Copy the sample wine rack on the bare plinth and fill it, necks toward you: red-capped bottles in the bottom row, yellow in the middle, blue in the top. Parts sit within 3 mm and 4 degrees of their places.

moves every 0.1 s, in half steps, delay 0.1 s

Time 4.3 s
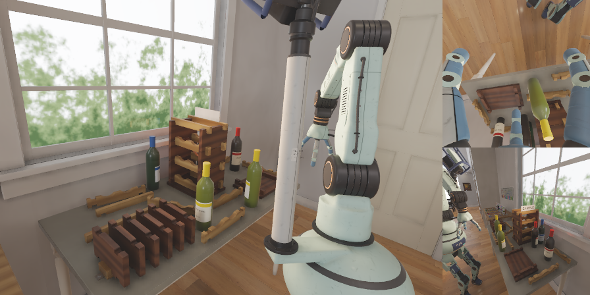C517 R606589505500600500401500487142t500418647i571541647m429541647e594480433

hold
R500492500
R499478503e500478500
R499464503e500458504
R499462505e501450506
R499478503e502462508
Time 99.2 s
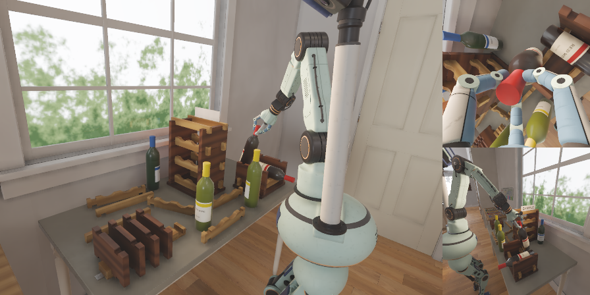C517 R556584590457582538561557445024t500480645i517509644m483511644e581480498

R487506510
R476522522t499522486m521482485
R483538515502498503500
R502542499
R527530475
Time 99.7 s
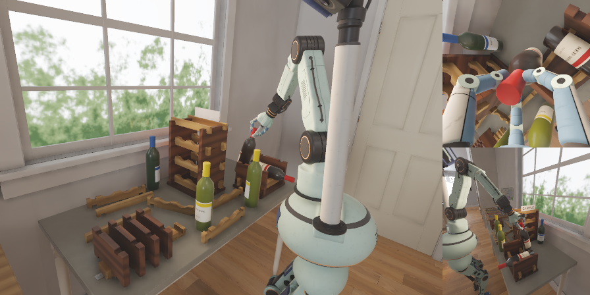C517 R553590594457582537562557446024t500480645i517509644m483511644e579483503

R548514455
R556508450
R554512454504500502500
R551520453502500503500t499521488m523481484
R551526453503500505500
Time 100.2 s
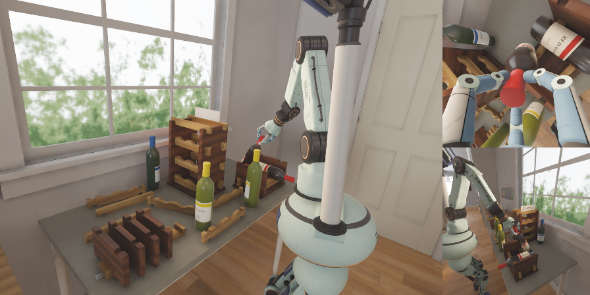C517 R563597584456581539561559447024t500482644i516511644m482511645e583482502

R550530456506500506500t499519489i483486489m524480482
R549536454507500508500
R546544456509500511500
R542548461512498516500t499517491i483485488m526480481
R538552466513498518500
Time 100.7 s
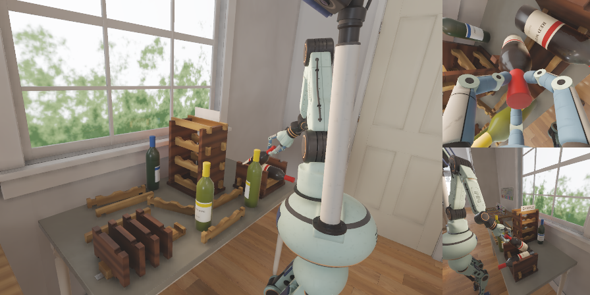C517 R577607573450575544556567451024t500484642i516513645m481512646e592484506

R534558468516500518500t499516492m527480480
R530562468519500519500t499515492i483484488
R527564472520500521500
R525566476517500520500t499515492i483484487
R520568479516498518500t499514493m528480479
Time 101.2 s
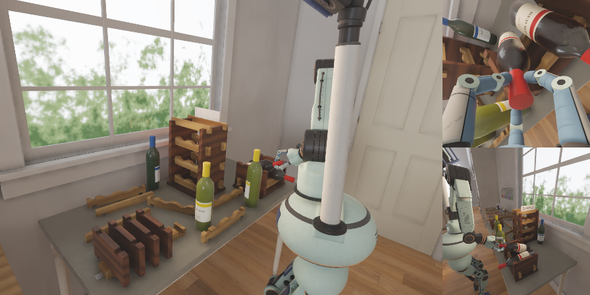C517 R586623565438555556541584464023t500485641i516513645m481512646e612503523

R516564484511498514500t499514494
R513556487508500509500t499513494i482483487
R508546490505500504500t499513495
R505540492501500502500t499512495i481483486m529480478
R504536495t499511496m529481478
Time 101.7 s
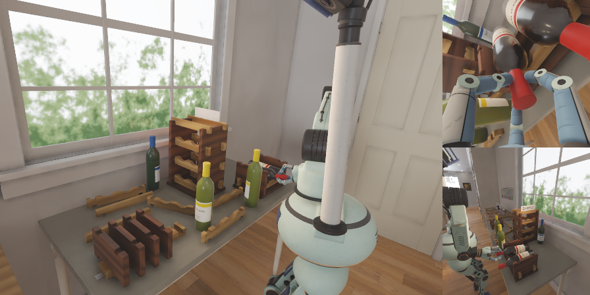C517 R590638561431539561530592474023t500486640i517513645m481512646e629528532

R502530496t499510497i480483485
R500518500t499509497
Rt499509498i479482484m530481477
Rt499508498m530482477
Rt499507499i478482483
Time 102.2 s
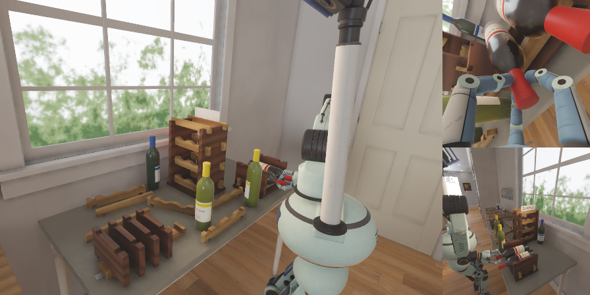C517 R591645560431538561529592475023t500487639i517514646m481512646e632535534

R498498501t498507499
R503498498t498507499m530482477
R506500494t498507500i477482483
R506500494t498507499m531482476
Rt498507499i476483482m531483476
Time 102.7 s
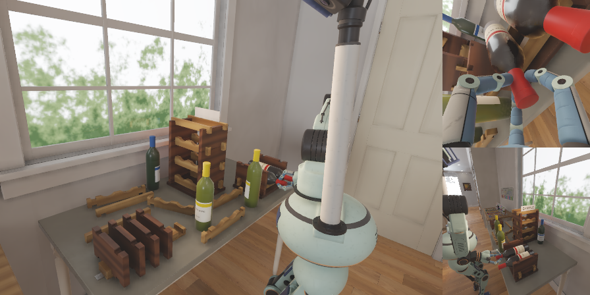C517 R591645559431538561529592475023t500486640i518513646m481512646e632535533

Rt498506499
Rt498506499
Rt499504499i480487487m525486483
Rt500501500i493495497m509495496
Rt500499500i501500500m499501500
Rt500497501i503501500m497501500
R500498500498500497500t500495501i504502499m496502499
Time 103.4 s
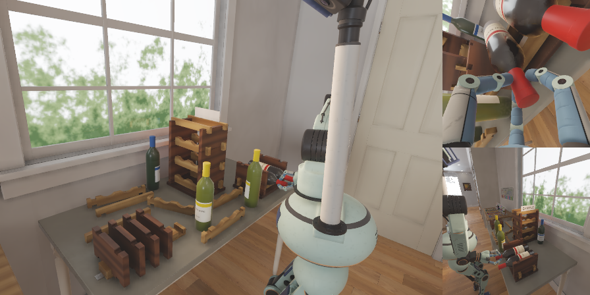C517 R592645559431539561529592474025t500486640i520514647m480513647e633535533

Rt500485504i508503500m492504500
Rt500487504m493503500
Rt500490503
R502496499499500498500t500491502i505502500m495502500
R508476493494498490500t500493502
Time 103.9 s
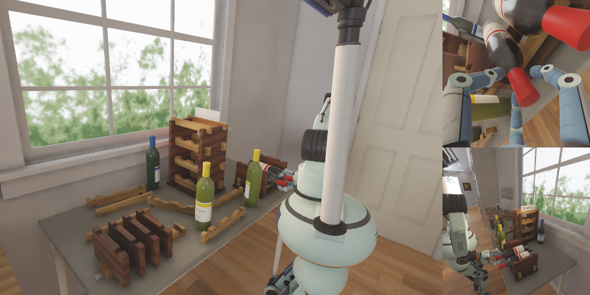C517 R592645559432540561530592474047t500471645i528517647m472517646e632534533

R512452488489494478500t500495501
R508436490483482464500
R500434496478472452500t500499500
R481434500479466445500t500499500
R467438503482462443500
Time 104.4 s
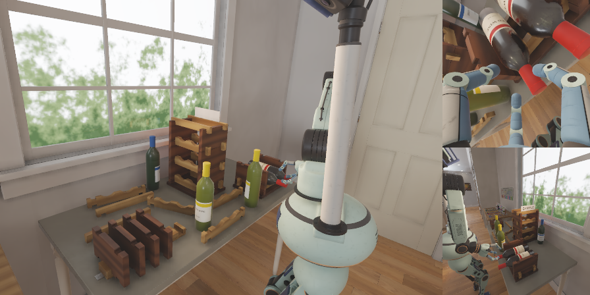C517 R594633557439564547556577469057t500464646i532518647m468518646e620507523

R460442503487460443500
R457446502492460444500
R455448504496460444500
R455450504500462446500
R460454503503466451500
